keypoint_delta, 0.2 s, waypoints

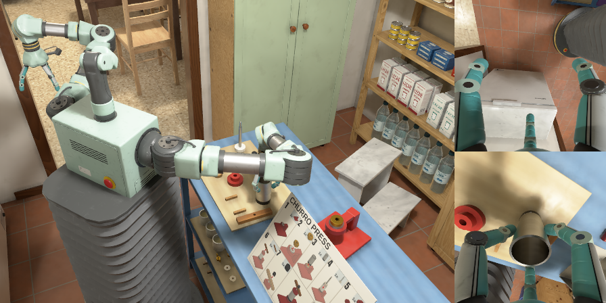R 133 1152 1197, 0 100 0, 34 0 -94, 54, tips 0 -35 146, 31 17 146, -30 17 146. L -751 898 1529, 0 100 0, 86 0 -51, 142, tips 0 82 147, 71 -41 147, -71 -41 147. Base. Camera 1246, 0 64 77, 100 1 0

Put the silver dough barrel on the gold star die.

R500500500506500486495500516t500514496i480489493m520489493 L500500500500500500500500500 B500500500
